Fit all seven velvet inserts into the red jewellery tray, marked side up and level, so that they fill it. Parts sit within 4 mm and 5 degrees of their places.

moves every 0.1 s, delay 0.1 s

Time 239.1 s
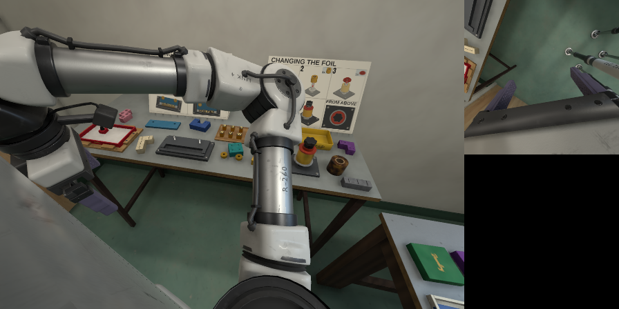C543 R437570304503599515561510421110e518536326

hold
B500502500
B500506498
B501512496
B501519494
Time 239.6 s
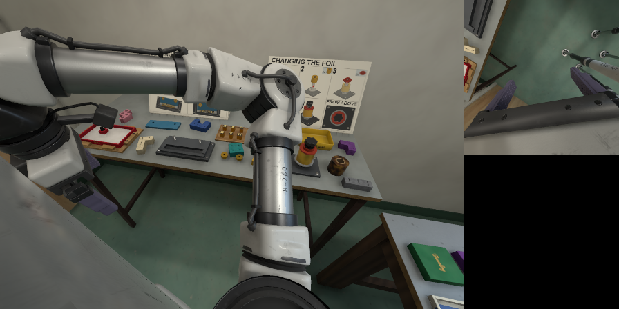C543 R437570304503599515561510421110e518536326

B502525493
B502530491
B503534490
B503538488
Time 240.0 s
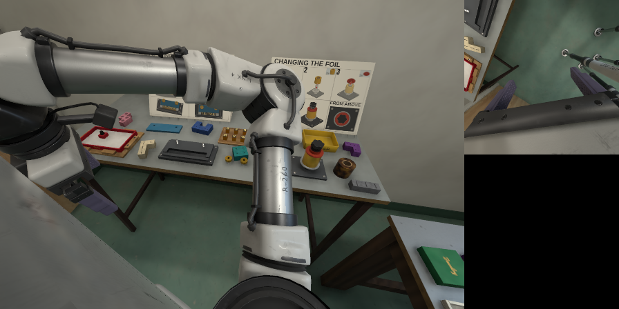C543 R437570304503599515561510421110e518536326

B503541487
B503544487
B503545487
B503545487
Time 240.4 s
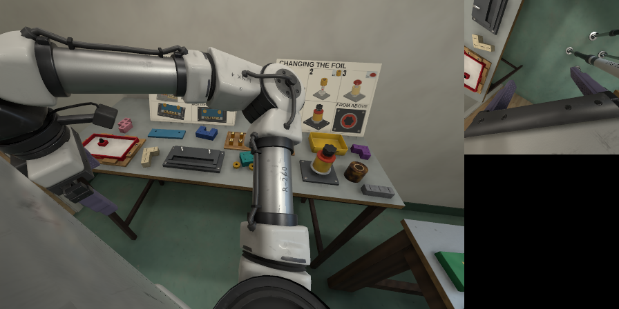C543 R437570304503599515561510421110e518536326

B503543486
B503541487
B503539488
B503536489
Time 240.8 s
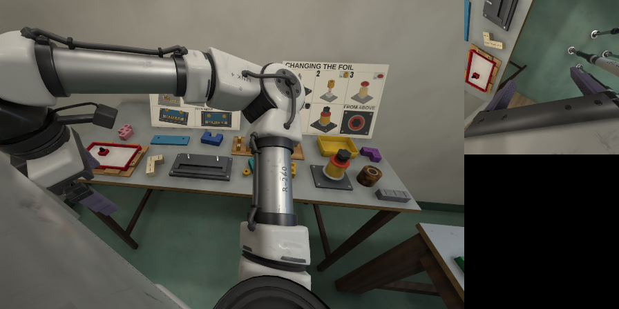C543 R437570304503599515561510421110e518536326

B503532490
B502526492
B501521494
B501514496
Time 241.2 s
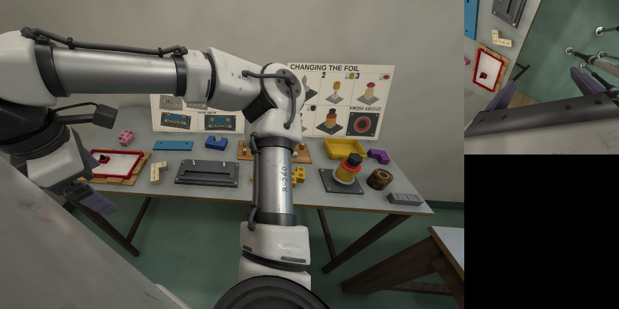C543 R437570304503599515561510421110e518536326

B501508497
hold
hold
hold
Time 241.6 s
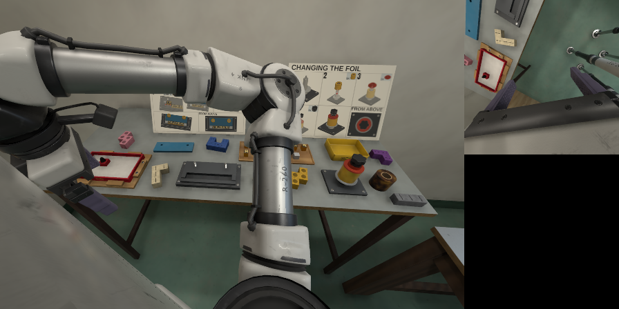C543 R437570304503599515561510421110e518536326

hold
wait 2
R499501500500500501500
R497502500500501502500
R494503500499502504500
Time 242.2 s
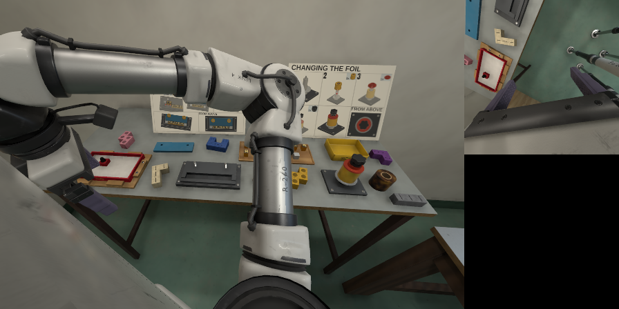C543 R437571304502599515560511421110e518536326

R491503499499502506500e504500500
R489504499499503508500e506500499
R487505498499503509500e507500499
R485506498498504511500e508503500
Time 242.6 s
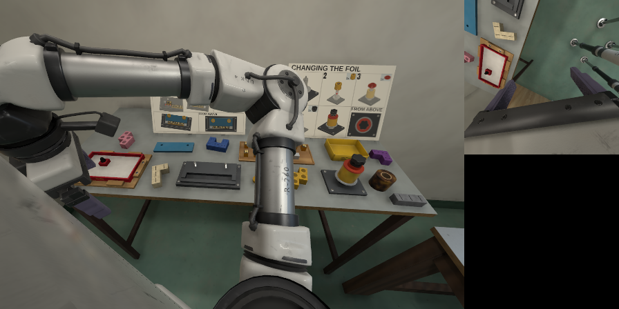C543 R433572304492599514556516418110e520536326

R482505498498504513500e509502500
R480504498497505515500e510504501
R478503497496504517500e510505500
R477502496495504518500e513506500
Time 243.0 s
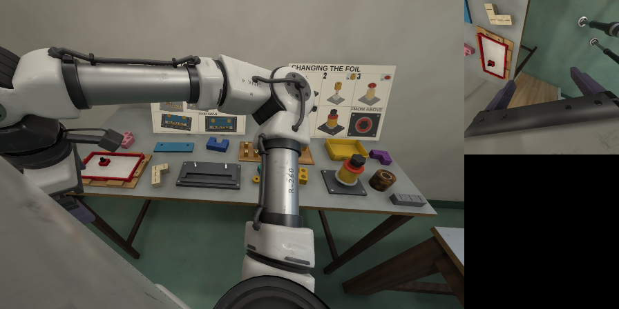C543 R425574303473596511546523414110e524538326

R475500495495504519500e513505500
R474497493494504520500e514504499
R474494492493504522500e516506499
R476490491493503523500e517507499
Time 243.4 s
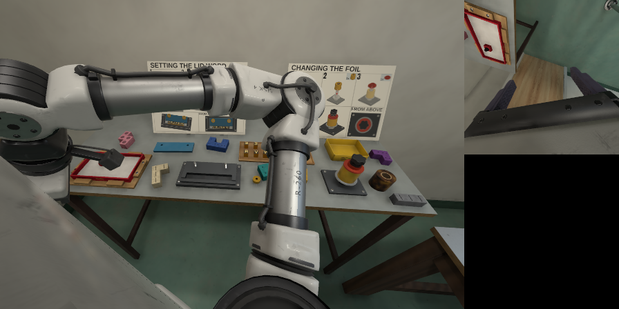C543 R414573300449585507534528410110e529539326

R477486490492502524500e518508499
R478481490491501525500e520508498
R480475492492499527500e521508496
R483467496494498529500e523507495
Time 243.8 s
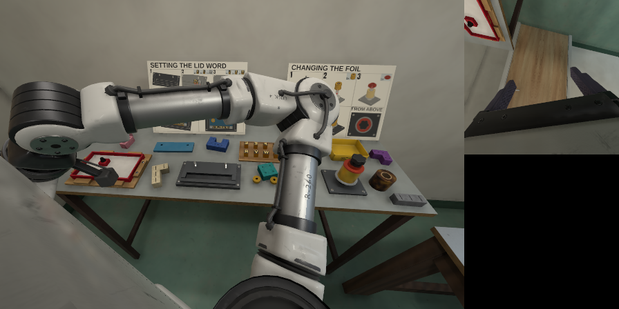C543 R405566297423563500523527407110e536542325

R488459503497497530500e526508494
R494450512502497532500e529508491
R502442522509496533500e532508488
R512436530517496534500e535508485
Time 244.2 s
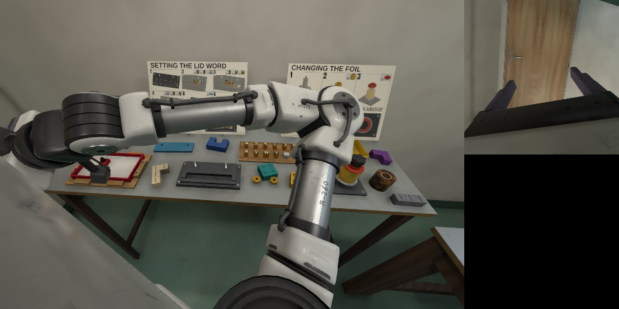C543 R402547301403525497513538408110e547544321

R522435536525498532500e536506482
R532441537531499528500e536506479
R539450535536500523500e535507478
R545462531539501518500e534509477
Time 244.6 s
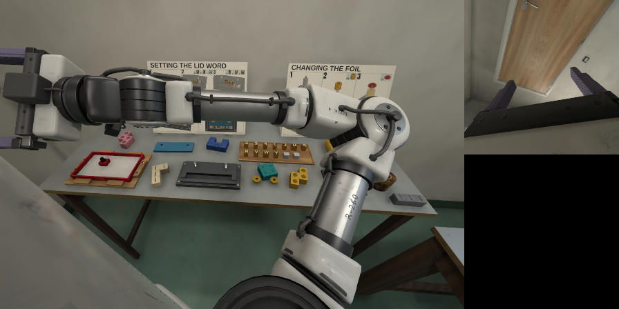C543 R414523315401487496494573432110e562545312

R548475526541502512500e533509475
R551487524541502507500e532508472
R553500523541503501500e531506468
R557511526540505495500e532506464
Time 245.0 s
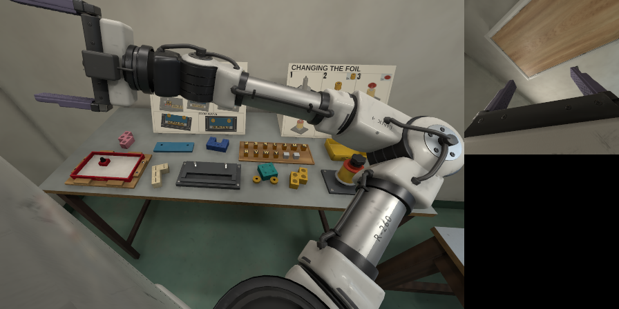C543 R435517324402482488484597483110e575548300

R562521530538508490500e531505459
R568528535535511486500e531506454
R576534538532514482500e528504449
R583536539528515478500e525503446
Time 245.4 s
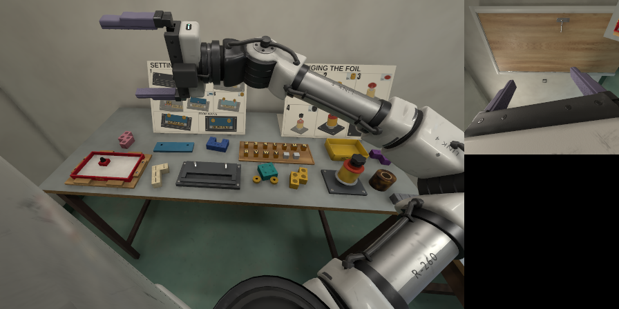C543 R462528337400505499504594533110e587550282

R589537537524517475500e521503445
R594537533520518474500e517503445
R599536527516519473500e513502444
R604535519511519473500e509503446
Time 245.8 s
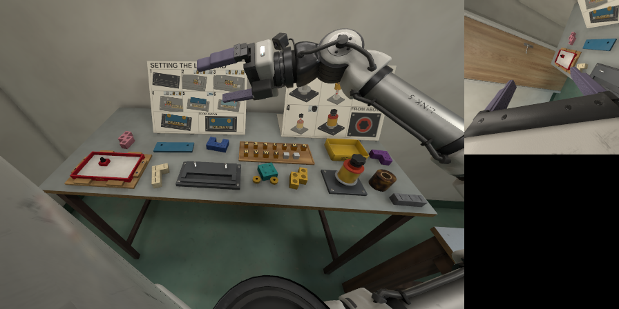C543 R500543350411536528545573552110e594553259

R606533511507519473500e505502448
R606531503504519473500e502502450
R605528494502519474500e499501452
R602524486500519476500e497502455
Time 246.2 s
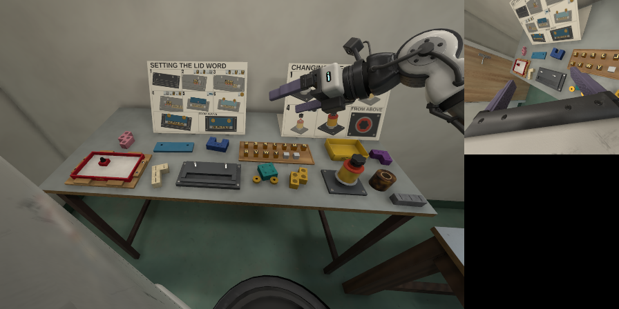C543 R543556351439561551579547539110e596554239

R597520478497519478500e495501458
R590517472496518480500e493501462
R583514467495517482500e492500465
R575512465494516485500e492501469
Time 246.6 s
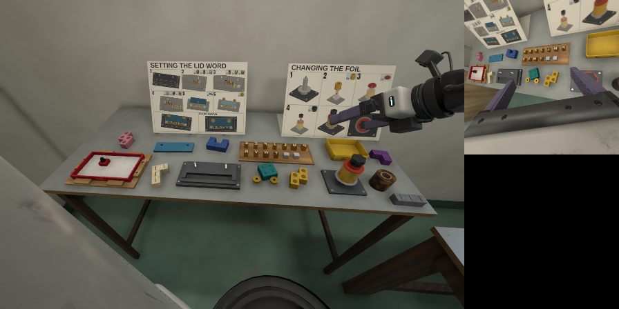C543 R581564340472577558596523515110e593556223

R566510464494515487500e492500473
R556508465494513489500e492500477
R547506467494511490500e492499480
R539504470495510492500e493499483
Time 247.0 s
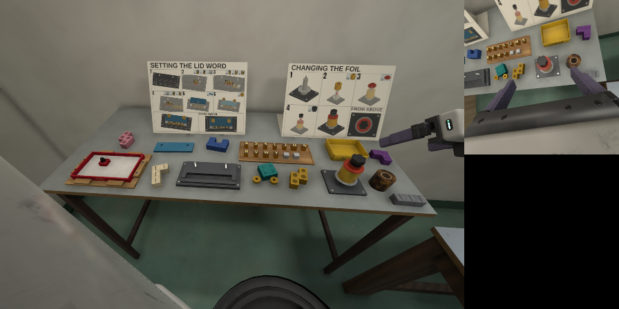C543 R605568325496584554600508496110e590556213

R530503475496508494500e494500486
R522502481497506495500e496501490
R514502487497504497500
R507500493
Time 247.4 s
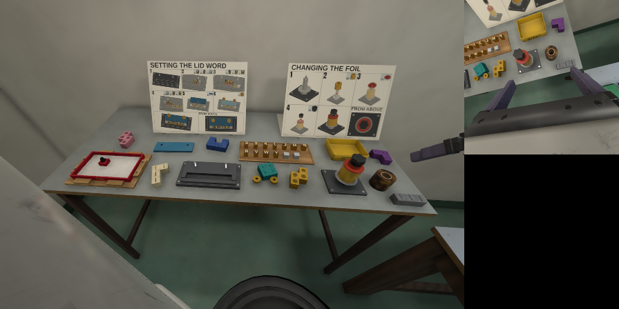C543 R614569316506586550599501486110e588557208

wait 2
R500500501
hold
R503505501500500500494
R509514503
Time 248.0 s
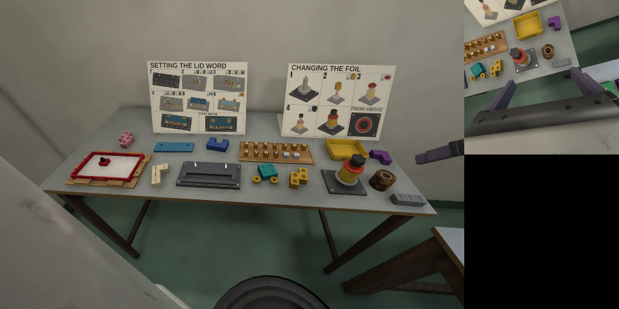C543 R615569316507587549599500486110e588557208

R518526506500499500500
R525537510
R529544511501499499500
R530546511501499499500
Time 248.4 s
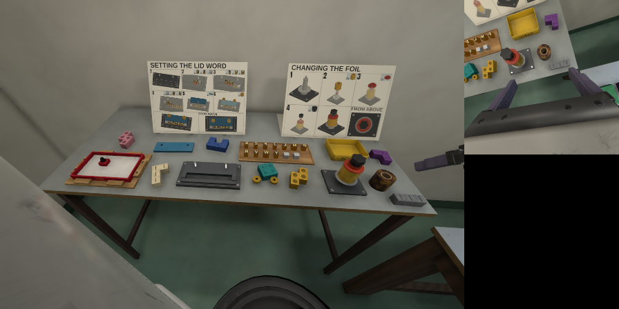C543 R623581318506587549599500487104e591564211

R529546510
R528546510500499500500
R524543508
R517536505
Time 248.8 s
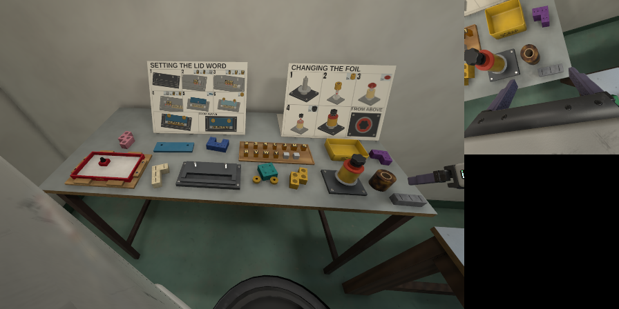C543 R634600323505587550599500489104e593574215

R509524503
R503511502
hold
R500500500
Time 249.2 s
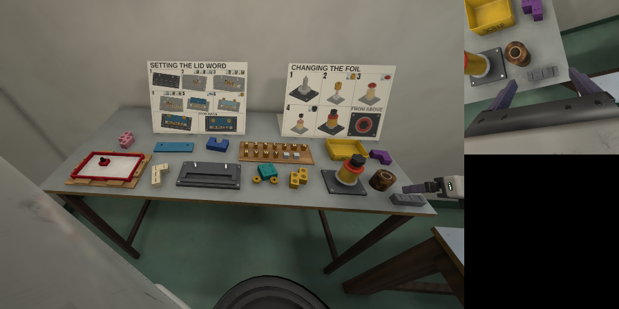C543 R637608324505587550599500489104e593577216

hold
hold
R500509504500500500491
R501518508
R501524509
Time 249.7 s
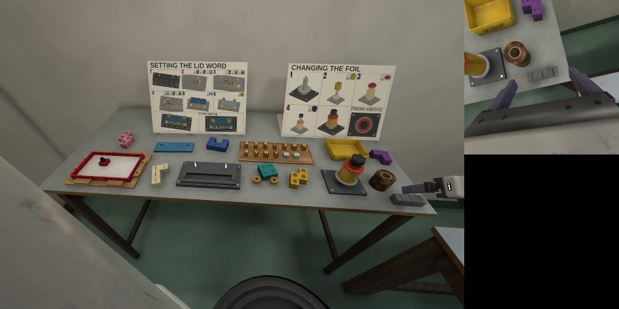C543 R637610325506587550599500489104e594579217

R501522508
R500520505
R500516502
R500511500
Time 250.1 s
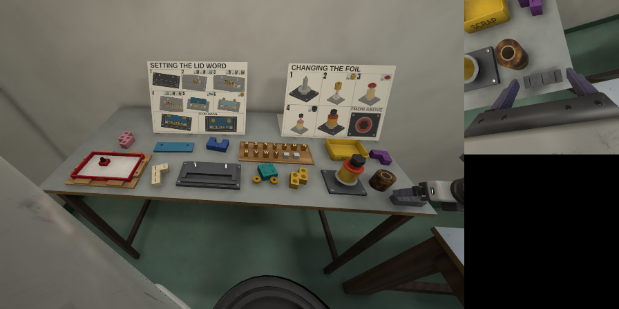C543 R637619327506587550599500489095e594583218

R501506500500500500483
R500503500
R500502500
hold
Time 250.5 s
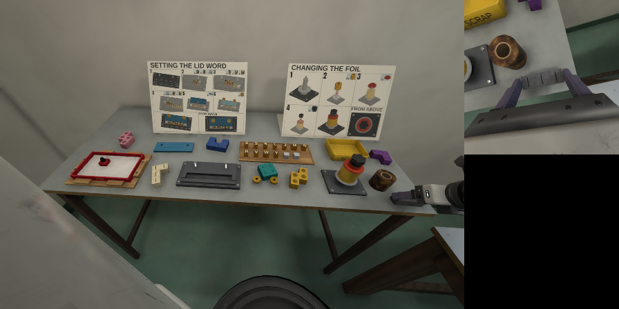C543 R638621327506586550599500489082e594584218

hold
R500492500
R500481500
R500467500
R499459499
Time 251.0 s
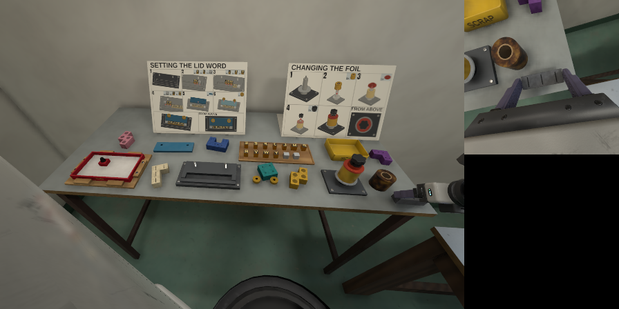C543 R638617327506587550599500489081e594580218

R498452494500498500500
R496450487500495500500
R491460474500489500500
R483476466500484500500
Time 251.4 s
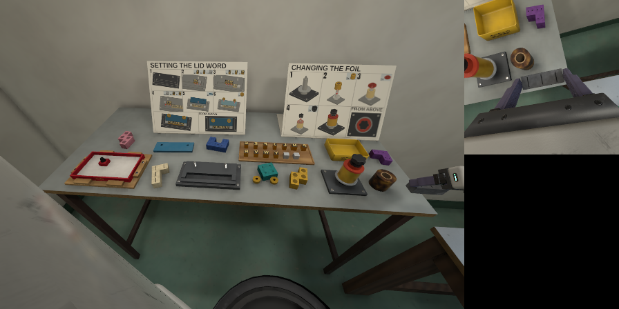C543 R637597324504587550600500493082e593571216

R467491470500483500500
R450498482500484500500
R441501493499486500500
R439502498499488501500
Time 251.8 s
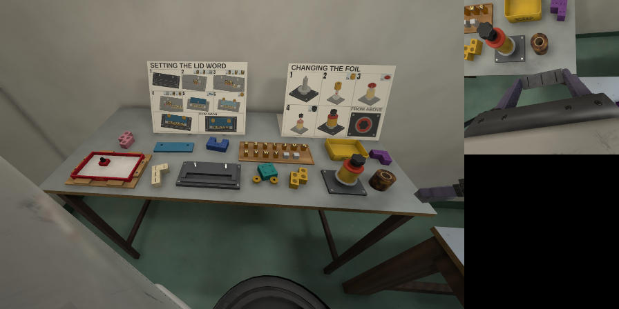C543 R622593314493586550599499516081e590574207

R439502501500489501500
R439501503500490501500
R439501505500491500500
R439501506500491501500
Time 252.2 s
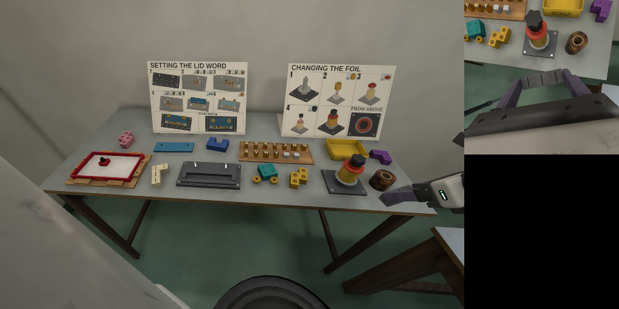C543 R597593315485586548595500530081e588575204

R440502506500491501500
R440501506500491501500
R439501506500492500500
R440501507500492500500
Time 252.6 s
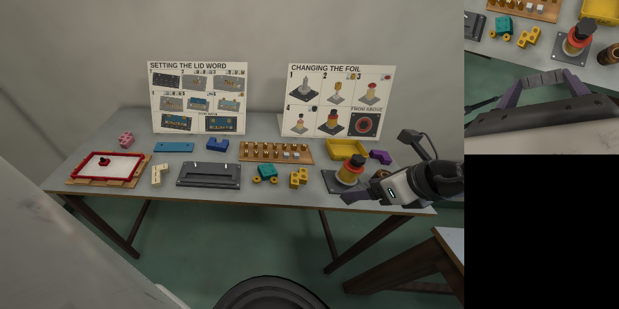C543 R573593317479586546591500541081e589574206

R441501508500491501500
R441500508500491501500
R441500509500491501500
R441500509500491500500
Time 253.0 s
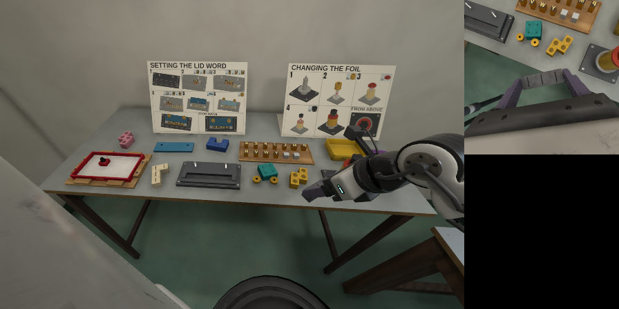C543 R549593320474587543586500552081e593569215

R441500511500490500500
R442500511500490501500
R442500512500490501500
R442500513500490501500
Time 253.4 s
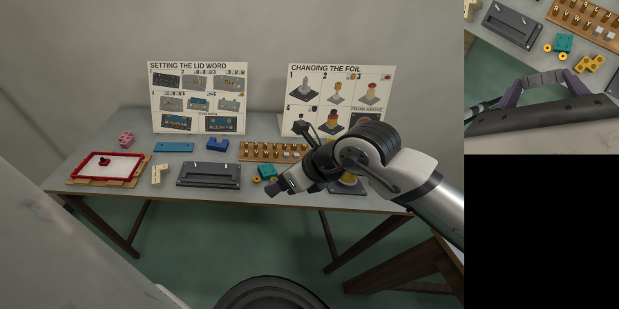C543 R525593325469587539578500563081e597561234

R442500515500490500500
R443500515500490501500
R443500516501490501500
R443500517501489501500e483484566
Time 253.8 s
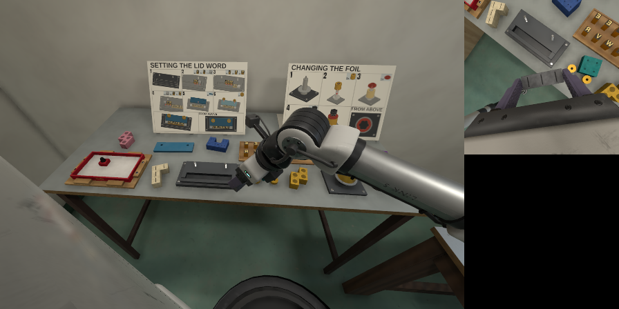C543 R502593331464587534568500573081e594551259

R444500518500489500500e477485567
R444499519500489500500
R445499520500489501500
R445499521501489501500
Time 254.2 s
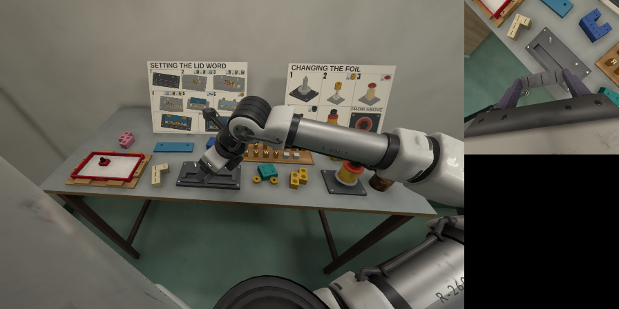C543 R479594338459587528556500583081e583545286

R445499522501489501500
R445499522501489500500
R445499522500488500500
R446500522500488500500
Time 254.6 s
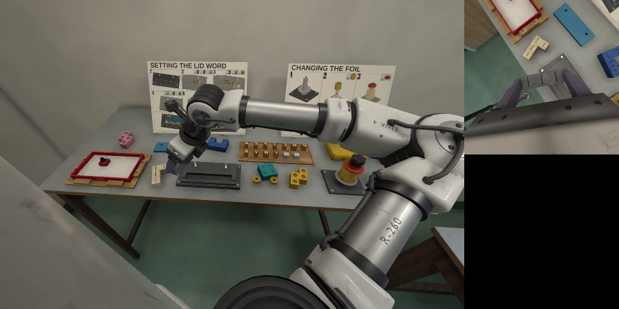C543 R457594347455587521542500591081e567544307

R446500522500489501500
R446500522501489501500
R445499522501489501500
R446500522500489500500
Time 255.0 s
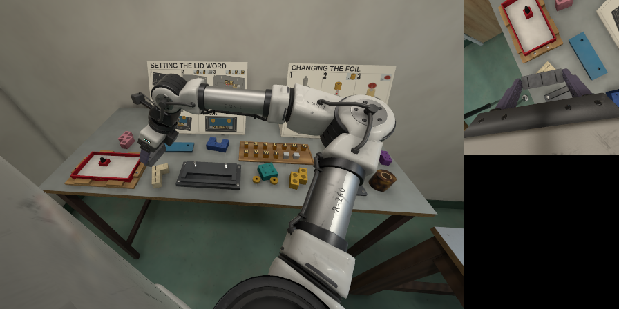C543 R435594355452587513527500596081e547547322

R448506522500489500500
R451512521500490501500
R462521517501492501500
R474527512501495500500
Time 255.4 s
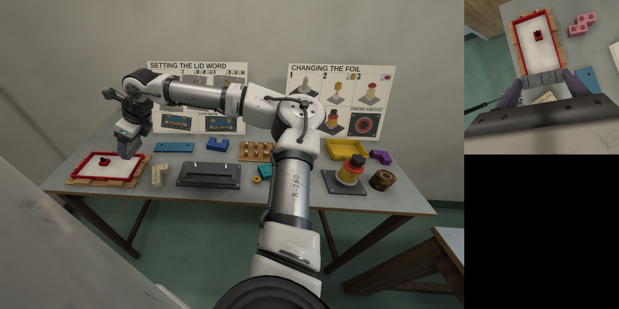C543 R414597363450587505512501599081e527553331

R486530508501497500500
R493527505
R498517502
R501507501
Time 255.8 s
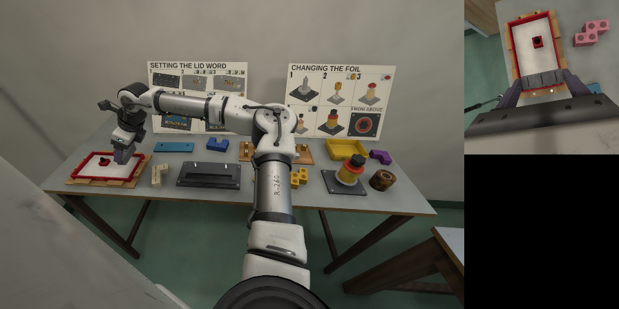C543 R408608366450587504508500600081e523559333

hold
hold
R502502500
R503504500
